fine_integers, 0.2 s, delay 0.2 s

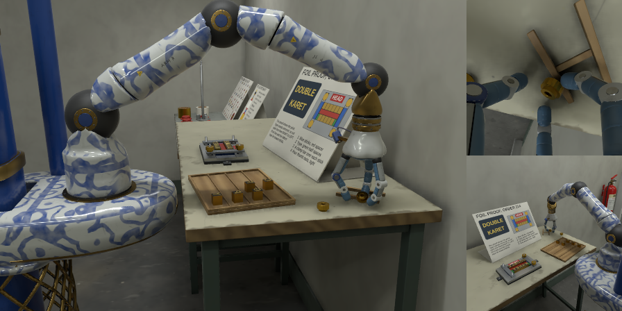R 636 -96 20, -1 0 -100, 98 -19 -1, 44, tips 0 -30 147, 26 15 147, -26 15 147. Base. Camera 236 -938 359, 13 96 -26, 99 -14 -2
63645,-9552,2020,-24181,-19970,131,4379,0,-2980,14656,2597,1502,14671,-2581,1509,14669,0,0,0

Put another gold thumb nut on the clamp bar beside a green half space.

63247,-10078,2503,-24181,-19968,137,4335,0,-2986,14654,2591,1503,14666,-2588,1514,14663,3,-6,-4
